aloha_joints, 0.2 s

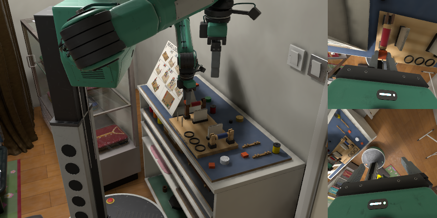R joints 132 61 -110 116 -65 97 -126, 467 -305 559, 0 0 -100, 0 -100 0, 110. L joints 75 63 -121 130 52 -63 108, 344 283 130, 1 1 -100, 48 -88 0, 24. Torso joints 797. Base. Camera 460 -1191 911, -13 86 -49, 99 14 -2
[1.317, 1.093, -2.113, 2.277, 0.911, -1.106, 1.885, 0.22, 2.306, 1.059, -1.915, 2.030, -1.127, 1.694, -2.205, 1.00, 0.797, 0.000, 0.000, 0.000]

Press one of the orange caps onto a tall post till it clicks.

[1.306, 1.088, -2.114, 2.266, 0.904, -1.098, 1.886, 0.12, 2.305, 1.058, -1.915, 2.029, -1.127, 1.694, -2.205, 1.00, 0.797, 0.000, 0.000, 0.000]
